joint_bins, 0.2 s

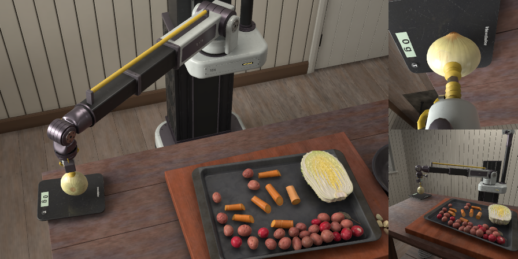R joints 49 96 199 199 0 -96 -49, 617 -663 122, 0 0 -100, 0 100 0, 0. Torso joints 577. Camera 1825 -601 1482, -68 19 -71, 28 96 0

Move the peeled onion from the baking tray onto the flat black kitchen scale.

126 126 128 128 123 129 129 0 128
